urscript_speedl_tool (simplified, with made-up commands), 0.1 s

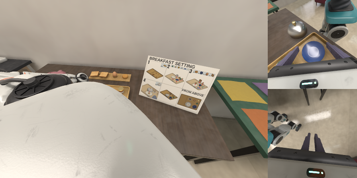R 406 359 -271, 0 100 -1, 88 0 -47, 18. L -153 492 253, 54 68 -50, -68 0 -74, 126. Base. Head 54 46. Camera 1368, 0 72 70, 100 0 0

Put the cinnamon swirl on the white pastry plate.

right: speedl(in_tool([0.000, 0.000, 0.000, 0.00, 0.00, 0.00]), a=5)
right: rq_move(219)
left: speedl(in_tool([0.113, -0.037, -0.134, 0.07, -0.08, -0.13]), a=5)
left: rq_move(3)
set_base([0.000, 0.000, 0.00])
set_head([0.00, 0.00])
